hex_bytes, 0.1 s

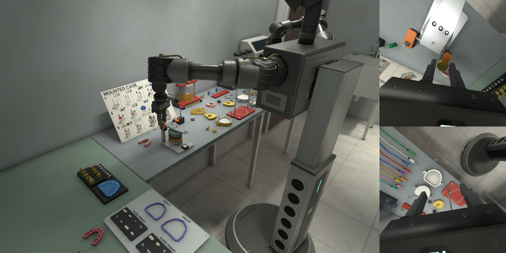R 528 504 1581, 0 100 0, 12 0 -99, 81. L -146 613 1120, 0 100 0, -42 0 -91, 32. Base. Camera 755, 0 50 87, 100 0 0

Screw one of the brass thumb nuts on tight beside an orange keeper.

80080080080080080043B8008008008038027F1FFF800800800
